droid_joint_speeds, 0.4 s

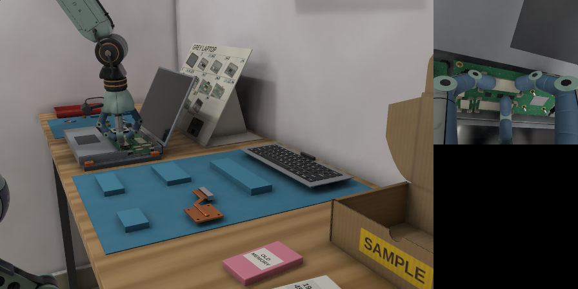R joints 10 11 128 17 31 -100, 350 -37 25, 5 11 -99, 25 96 12, 29, tips 0 -24 133, 19 11 132, -19 11 132. Torso joints 210. Base. Camera 100 -1183 345, 41 87 -28, 90 -43 -2

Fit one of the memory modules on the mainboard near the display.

[0.00, -0.06, -0.02, -0.03, 0.07, 0.04, 0.80, 0.000, 0.003, 0.001, 0.000, 0.000, 0.000, 0.000, 0.000, 0.000, 0.000, 0.000, 0.000, 0.000]
